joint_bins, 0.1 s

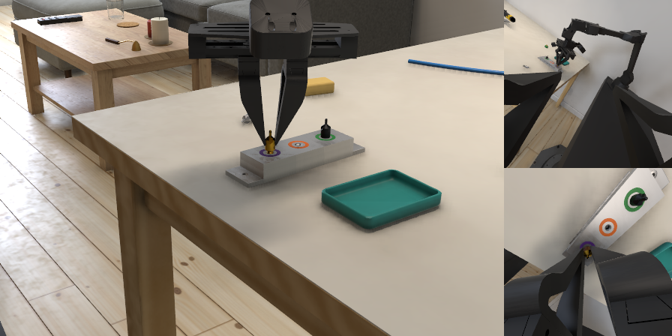R joints 38 37 72 0 71 157, 461 -155 40, -1 -1 -100, 88 -48 0, 9. L joints 48 -23 152 142 38 46, 241 154 226, 33 -94 -12, -89 -35 29, 66. Camera 132 -674 275, 47 79 -40, 86 -51 0

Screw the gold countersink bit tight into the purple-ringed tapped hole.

128 128 128 128 128 140 0 128 128 128 128 128 128 255
